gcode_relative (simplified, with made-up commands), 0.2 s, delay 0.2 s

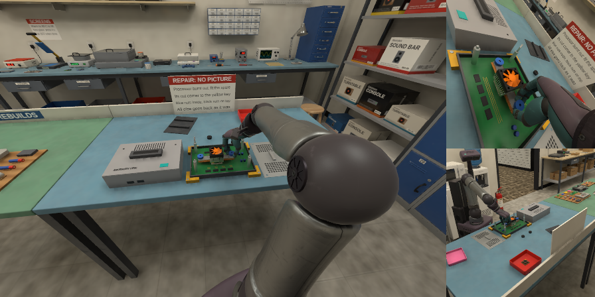R 499 -134 909, 1 0 -100, 93 36 1, 17, tips 14 30 124, 23 60 125, 5 63 125, -10 43 56, -22 42 51. Base. Head -24 37. Camera 20 118 1342, 73 -32 -60, -41 -91 0

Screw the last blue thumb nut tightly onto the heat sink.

G91 G1 X0.0 Y-0.2 Z-1.0 A0.0 B0.0 C-16.3 S2.0
